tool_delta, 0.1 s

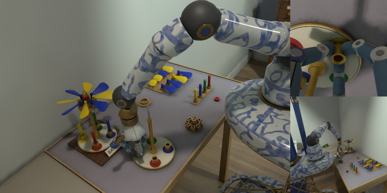R -103 735 673, 5 100 1, -36 1 93, 13, tips 0 -14 145, 12 6 143, -14 9 144. Base. Camera 761, -6 59 81, 99 10 0

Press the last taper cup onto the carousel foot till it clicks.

R499500501500499500487t500519489i477487485m524485484 B500500500
